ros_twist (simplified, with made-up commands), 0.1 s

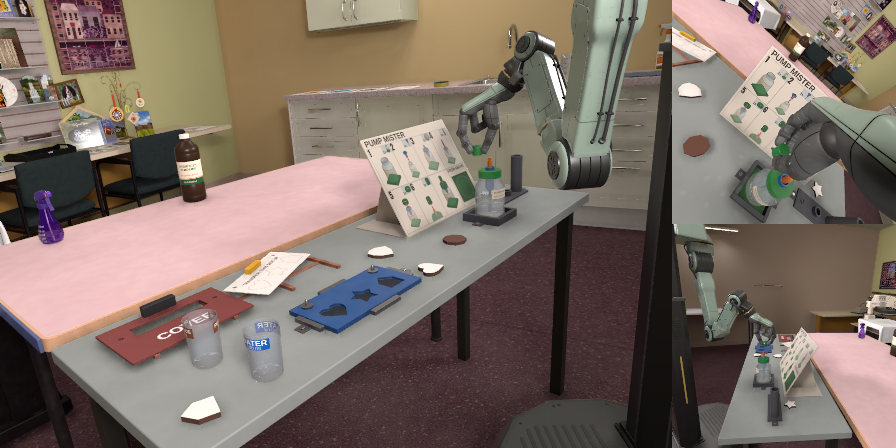R 218 -405 207, 2 0 -100, 85 -52 2, 14, tips 20 40 148, 31 74 150, 8 73 150, -13 52 68. Base. Camera 480 940 458, 9 -95 -31, -99 -6 -9

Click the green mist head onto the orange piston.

twist: {linear: {x: -0.103, y: -0.093, z: -0.013}, angular: {x: 0.01, y: -0.01, z: -0.28}}
gripper: {position: 0.000}
thumb: {thumb_x: 0.000, thumb_y: 0.000, thumb_z: 0.000}
index: {index_x: 0.000, index_y: 0.000, index_z: 0.000}
middle: {middle_x: 0.000, middle_y: 0.000, middle_z: 0.000}
ring: {ring_x: 0.000, ring_y: 0.000, ring_z: 0.000}
cmd_vel: {linear: {x: 0.000, y: 0.000}, angular: {z: 0.00}}
